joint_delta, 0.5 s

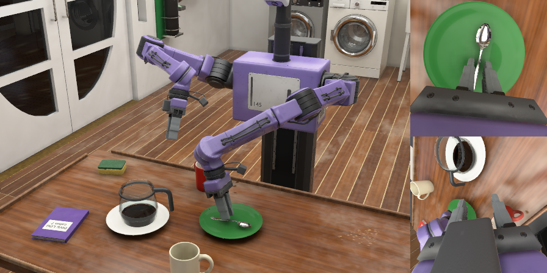R joints 136 60 57 123 65 83 -91, 508 -221 222, 47 2 -88, -70 -60 -38, 50. L joints 100 -10 52 50 78 96 117, 597 20 36, 11 34 -93, 99 0 12, 19. Torso joints 651. Camera 1798 553 897, -81 -41 -41, -44 90 -2

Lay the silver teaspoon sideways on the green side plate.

R501500500500500501500500 L670670536788513483572541
